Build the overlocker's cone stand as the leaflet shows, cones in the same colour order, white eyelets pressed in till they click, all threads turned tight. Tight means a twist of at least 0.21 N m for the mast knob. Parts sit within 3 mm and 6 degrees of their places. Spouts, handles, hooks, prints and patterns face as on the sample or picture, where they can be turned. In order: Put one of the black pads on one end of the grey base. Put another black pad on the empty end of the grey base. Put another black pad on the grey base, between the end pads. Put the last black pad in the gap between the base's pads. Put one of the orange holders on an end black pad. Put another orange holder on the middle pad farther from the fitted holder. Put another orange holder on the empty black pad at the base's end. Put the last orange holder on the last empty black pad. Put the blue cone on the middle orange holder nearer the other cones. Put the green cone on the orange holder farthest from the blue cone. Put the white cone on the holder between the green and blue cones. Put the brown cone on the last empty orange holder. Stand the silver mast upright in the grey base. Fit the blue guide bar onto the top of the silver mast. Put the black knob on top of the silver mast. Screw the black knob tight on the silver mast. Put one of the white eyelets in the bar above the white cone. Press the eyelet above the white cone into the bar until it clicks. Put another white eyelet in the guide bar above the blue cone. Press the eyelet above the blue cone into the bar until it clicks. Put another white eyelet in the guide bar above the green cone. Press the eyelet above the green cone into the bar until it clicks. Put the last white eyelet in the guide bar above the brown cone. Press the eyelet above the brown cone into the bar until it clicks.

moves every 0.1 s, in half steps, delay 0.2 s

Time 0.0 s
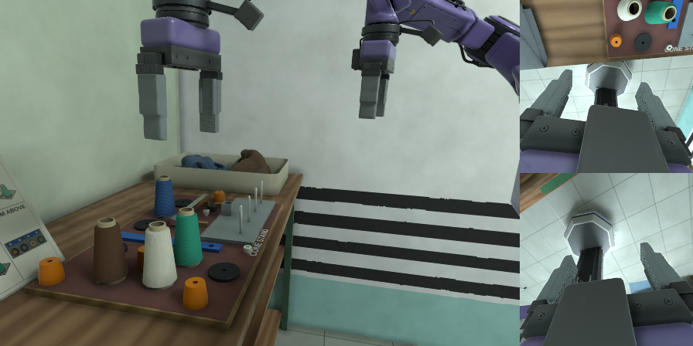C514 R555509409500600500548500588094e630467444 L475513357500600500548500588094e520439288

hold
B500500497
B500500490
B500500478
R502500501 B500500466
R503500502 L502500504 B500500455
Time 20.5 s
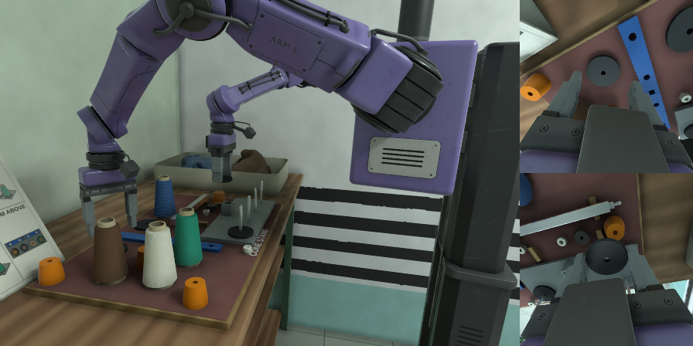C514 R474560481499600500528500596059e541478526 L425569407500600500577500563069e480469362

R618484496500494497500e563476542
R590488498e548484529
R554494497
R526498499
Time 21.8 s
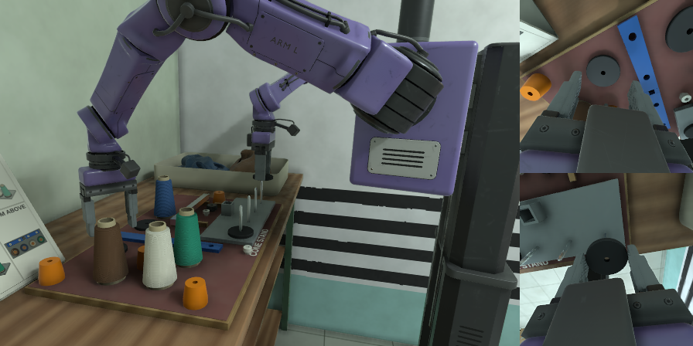C514 R504559480500600500523500597059e556472538 L425569407500600500577500563069e480469362

R503576502e477542498
R504578501e477544498
R504566501
R504548501
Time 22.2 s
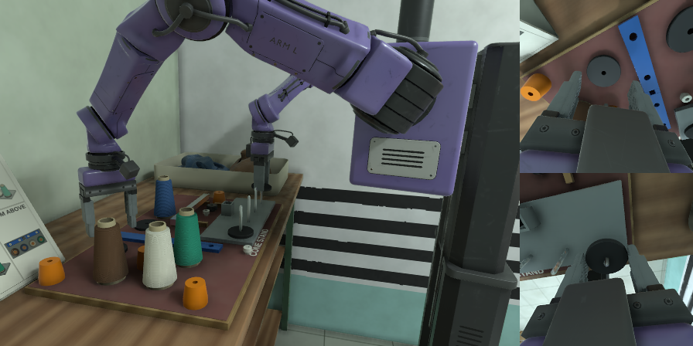C514 R503567480499600500523500597059e553477538 L425569407500600500577500563069e480469362

R503526502
hold
R503504502
hold
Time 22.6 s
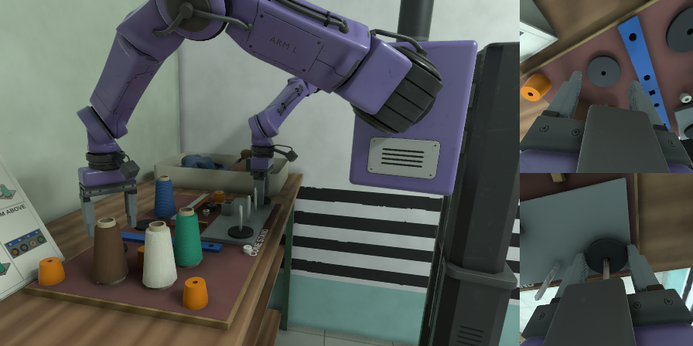C514 R504576480500600500523500597059e551481537 L425569407500600500577500563069e480469362

hold
R502504501
R500508500
hold
hold
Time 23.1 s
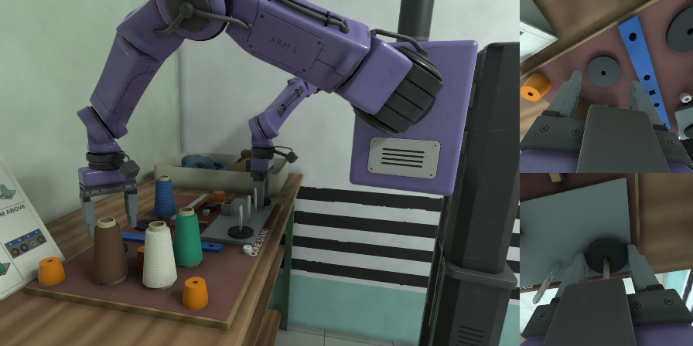C514 R504577480500600500523500597059e551482537 L425569407500600500577500563069e480469362

hold
R500502500500500500510
hold
hold
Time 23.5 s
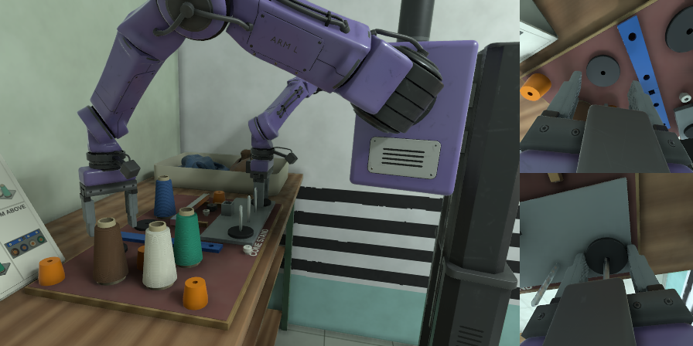C514 R504577480500600500523500597059e550482537 L425569407500600500577500563069e480469362

hold
R500496500 L500500500
R500480500 L498510496
R500460500 L497524493
R499428502e521464505 L496542492
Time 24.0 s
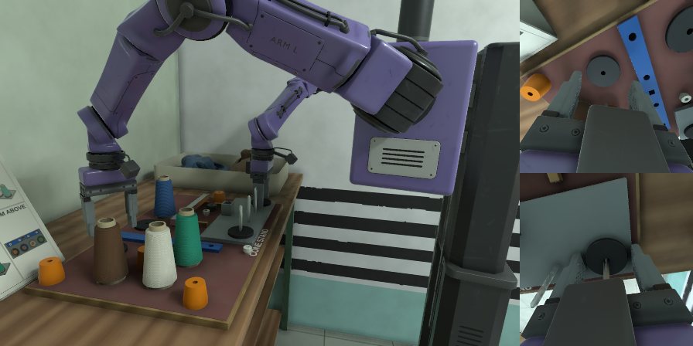C514 R503578480500600500523500597069e550482537 L425569407500600500577500563069e480469362

R501404506e531454508 L497550493
R500388520e547454516 L500548497
R503388537501500498481e557454521 L500538500
R504400564e570468530 L502524501
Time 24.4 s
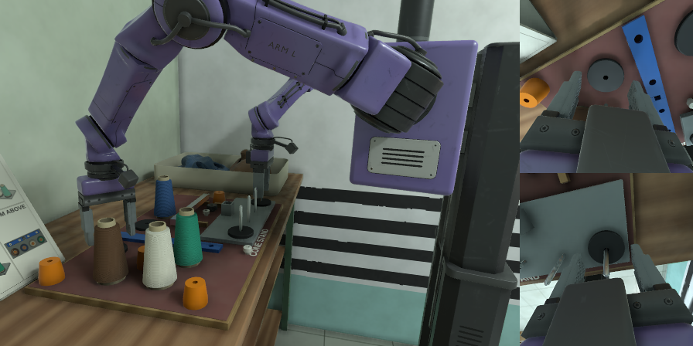C514 R503568480500600500523501597069e553477538 L425575406500600500577500563069e479472362

R505416587 L499512502500500500482
R506436605
R508452616 L502500501
R507464621e580516535 L503484502
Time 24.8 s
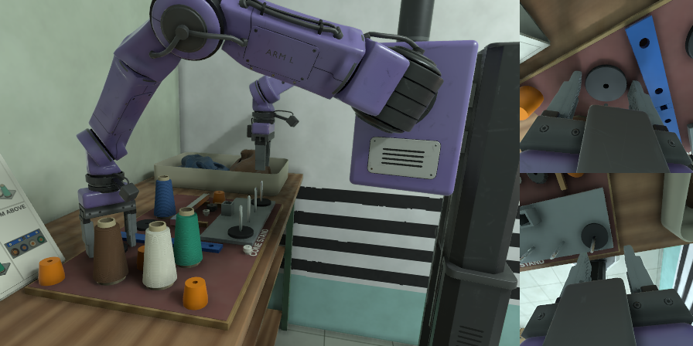C514 R504551488500600500523500597050e564471542 L425580405500600500577500563065e477475363

R506470615e570524530 L513466506
R508478596 L539448521
R505484572 L569444537500502500500
R504490542 L596448551500504500500
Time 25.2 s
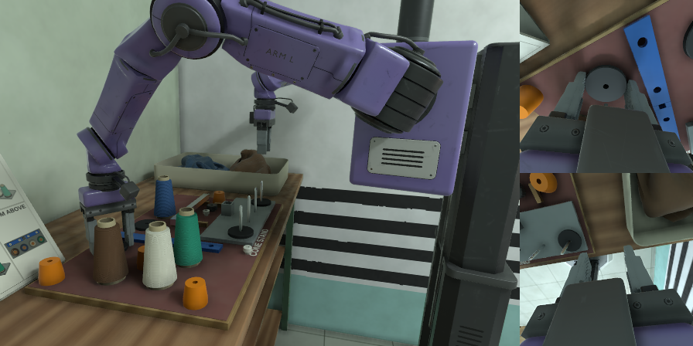C514 R505543507500600499523501597050e577473547 L425578406500600500577500563058e478474363

R502496521 L607454557500506500500e532434513
L612460560498506499500e532440518
L614464561498506499500e533444523
L615466562500508497500
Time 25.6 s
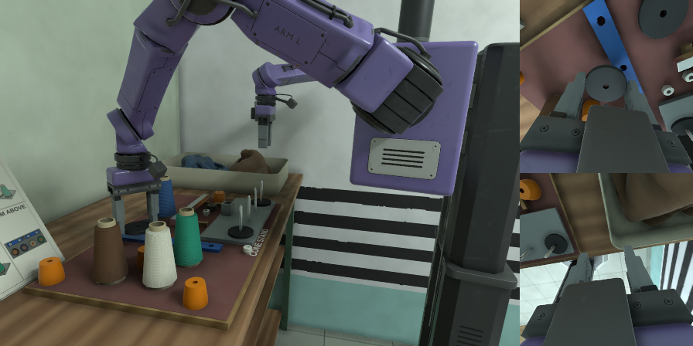C514 R506541517500600500523500597050e582474549 L439569413499600500578500562058e483462364

L616468561501508498500
L615468562501508498500
L615470562500506500500
L615472562500506500500
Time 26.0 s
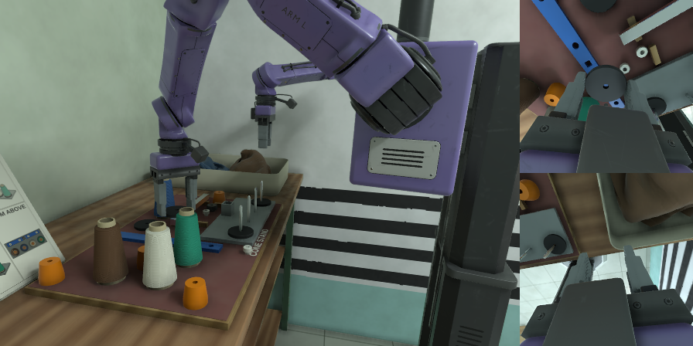C514 R506541517500600500523500597050e582474549 L457564423500600500581500559058e489453368

L615474562500506500500
L614476561500506497500e539470545
L610482559500506497500e535478544
L591492548
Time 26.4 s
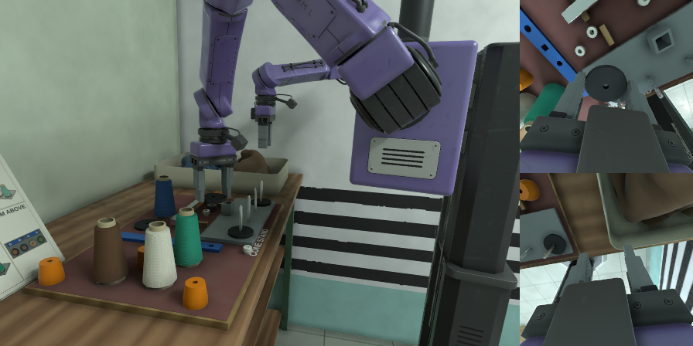C514 R506541517500600500523500597050e582474549 L477559433499600500583501556058e496445376

L566502535501504498500
L538504519
hold
L505500503
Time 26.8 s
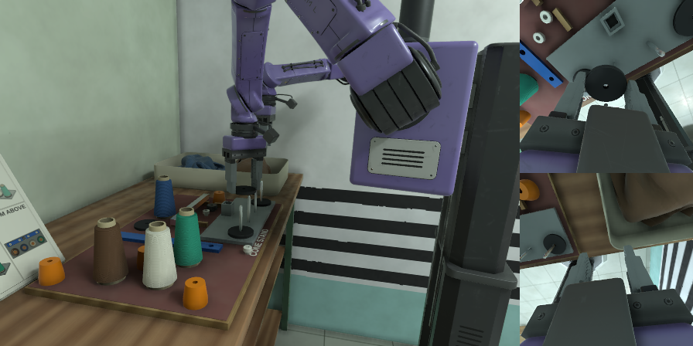C514 R506541517500600500523500597050e582474549 L492557441500600500584500554058e502442384

hold
hold
hold
L499508502
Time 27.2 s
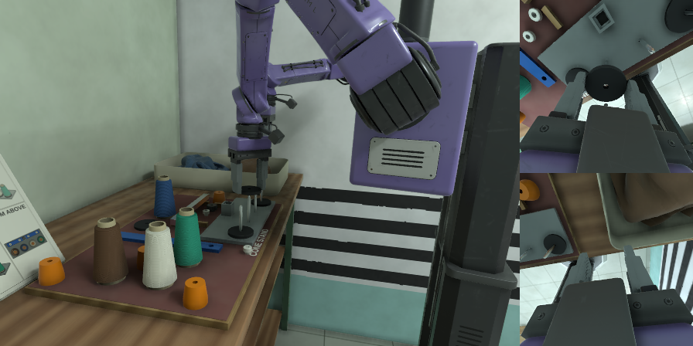C514 R506541517500600500523500597050e582474549 L495557443500600500585500553058e502442385

L499518502
L499526502
L499530502
L500544500
L500558500
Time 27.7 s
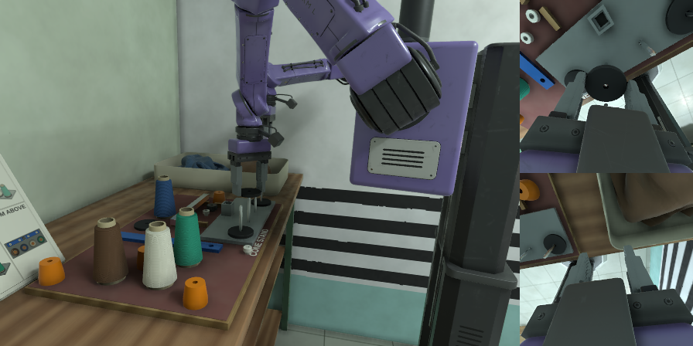C514 R506541517500600500523500597050e582474549 L495559443501600500585499553058e502443386

L500570500
L500574500
L500562500
L500546500e492526529
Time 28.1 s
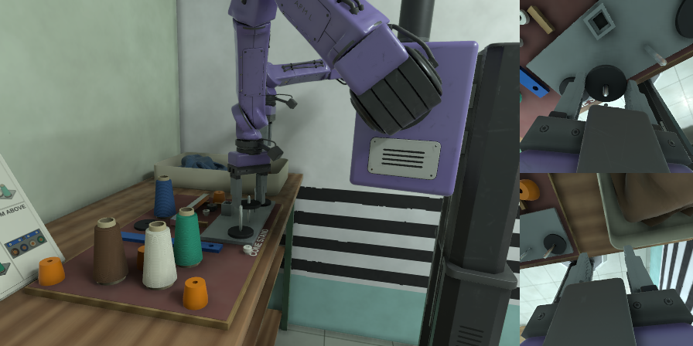C514 R506541517500600500523500597050e582474549 L495566443501600500585500553058e500447392

L500524500e494514515
Le495508507
L500502500
hold
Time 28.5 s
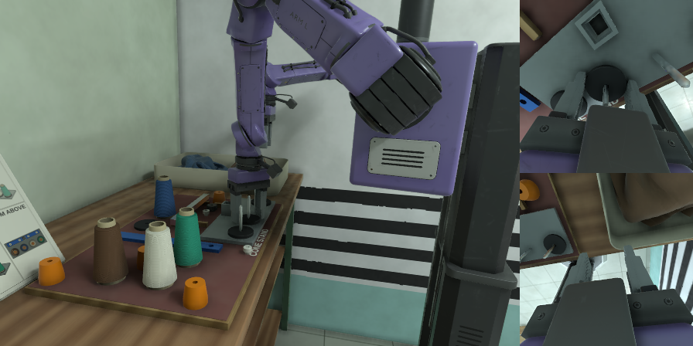C514 R506541517500600500523500597050e582474549 L495577443501600500585499553058e499451398

hold
L500500500500500500511
hold
hold
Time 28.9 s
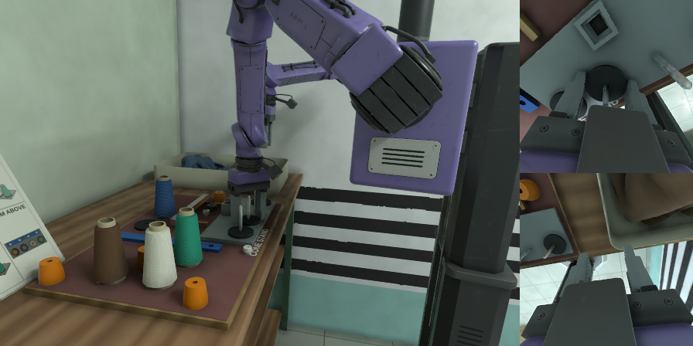C514 R506541517500600500523500597050e582474549 L495577444500600500585500553058e498451398

hold
L500490500
L500472500
L500440500500502500500
L500410500500508500500
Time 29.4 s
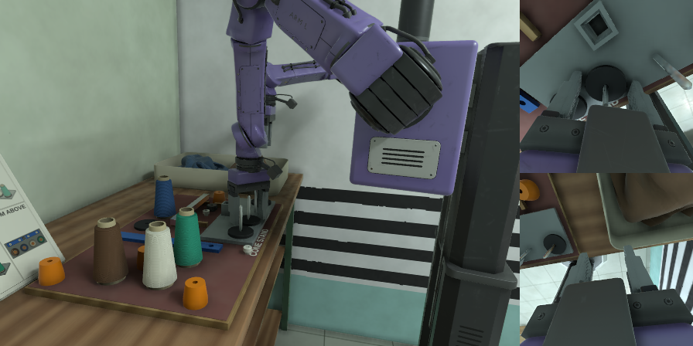C514 R506541517500600500523500597050e582474549 L495577444500600500585500553069e498451398

L490390497500514500507e508458420
L468386497500520500500e499468411
L437408495500524500500e481492420
L404448493498526499500e463518442
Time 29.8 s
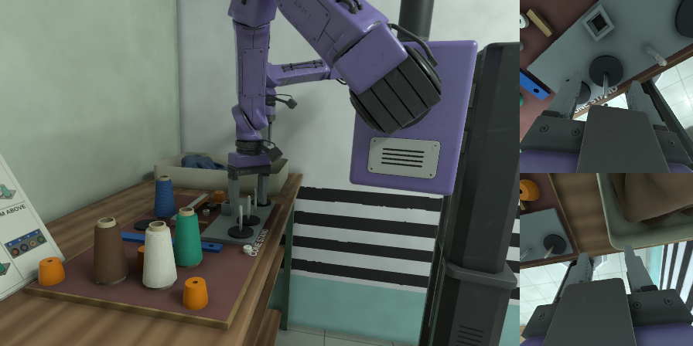C514 R506541517500600500523500597050e582474549 L495564444500600500587500550070e500445390

L384490494498528499500e448544463
L373524493498528499500
L373540493500528500500
L374546491500528500500
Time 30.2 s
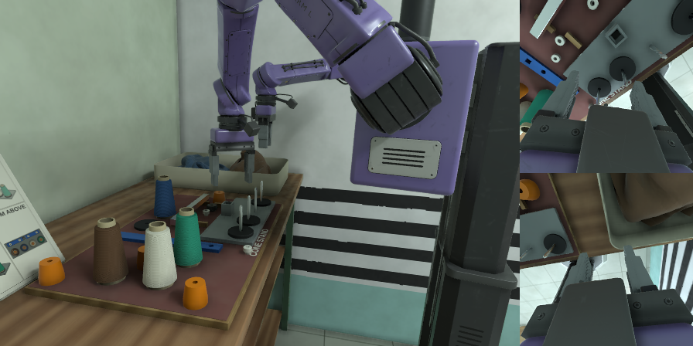C514 R506541517500600500523500597050e582474549 L484553443500600500592500539076e495446378

L374546491500528503500
L374546491500528503500
L374546491500526503500e456582503
L375546492502524501500
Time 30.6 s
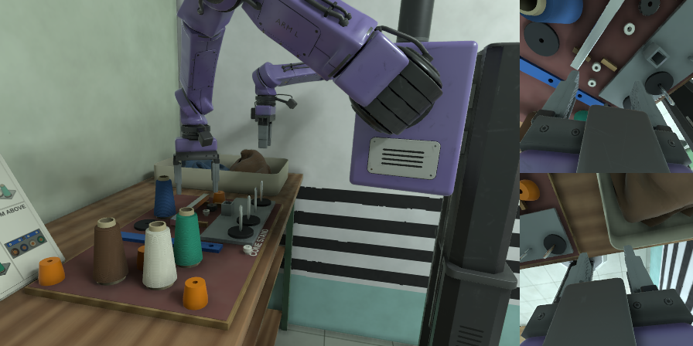C514 R506541517500600500523500597050e582474549 L463559442501600500597499524076e486458377

L390542493502520501500
L411534493500514503500
L441522497500508503500
hold
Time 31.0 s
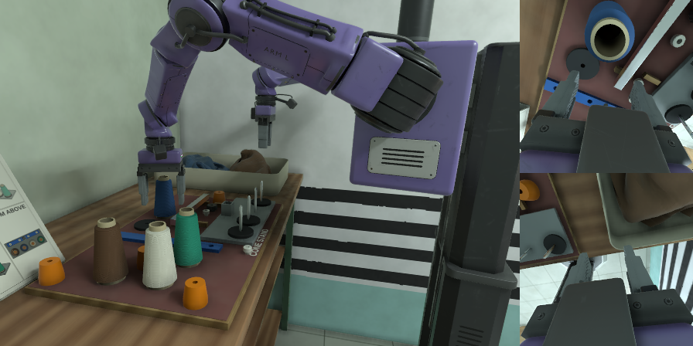C514 R506541517500600500523500597050e582474549 L442566441501600500600499509076e479472378

hold
hold
hold
L497512498
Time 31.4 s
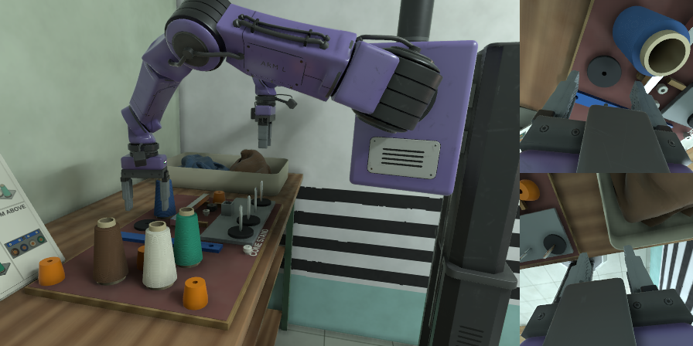C514 R506541517500600500523500597050e582474549 L433570440500600500600500504076e478477380

L495524497
L496540495
L498548496
L498546499
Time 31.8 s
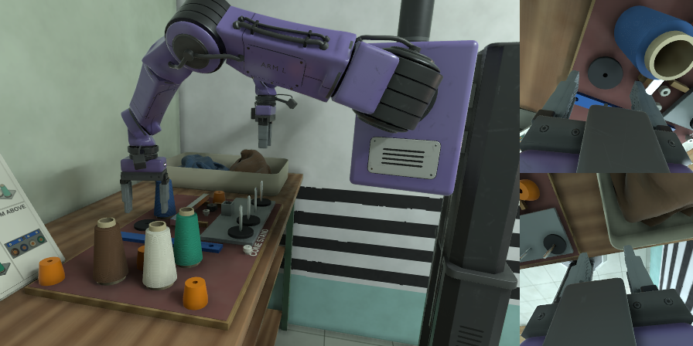C514 R506541517500600500523500597050e582474549 L432572440500600500600500504076e478478380

L500538500
L500522500
L500512500
hold
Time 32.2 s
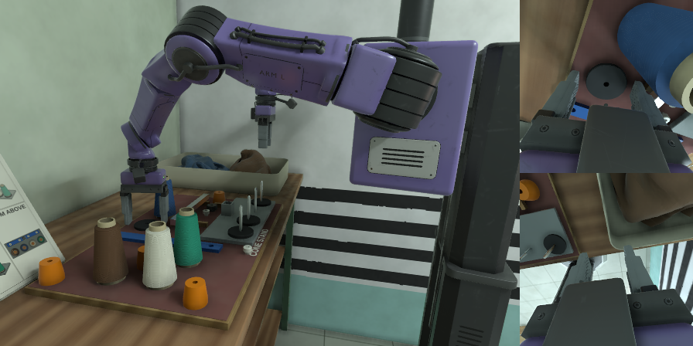C514 R506541517500600500523500597050e582474549 L432579439500600500600500504076e477482382

L500502500
hold
L500500500500502500475
hold
hold
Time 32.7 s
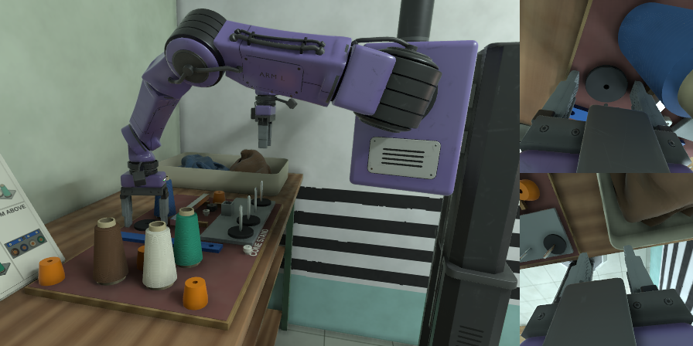C514 R506541517500600500523500597050e582474549 L432580439500600500600500504076e477483382

hold
L500488500
L500468500
L503436500e503466485
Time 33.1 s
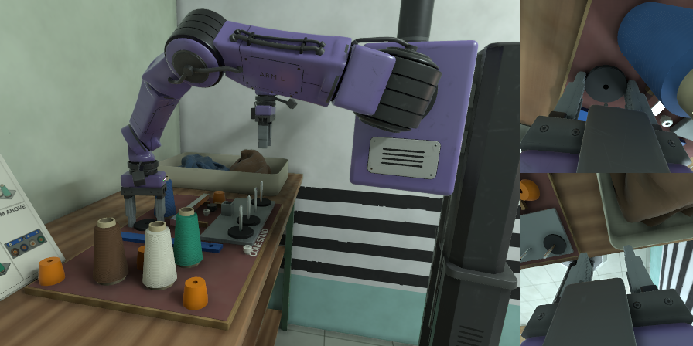C514 R506541517500600500523500597050e582474549 L432580439500600500600500503059e477483382

L506404502e509448477
L523386506e516434474
L548386515e522424479
L579410527
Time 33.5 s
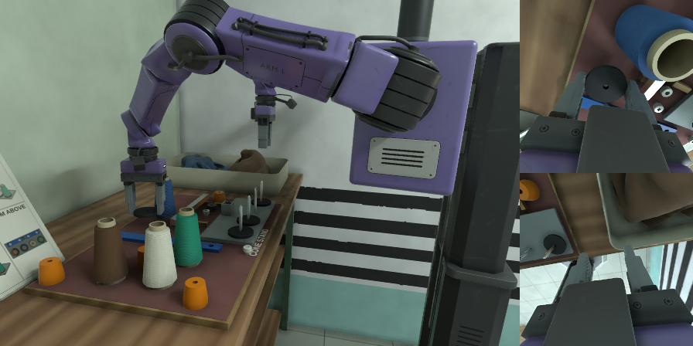C514 R506541517500600500523500597050e582474549 L432570440500600500600500503059e477478380

R500498500 L605440535
L621472540
L630492541
L634502544e527460527
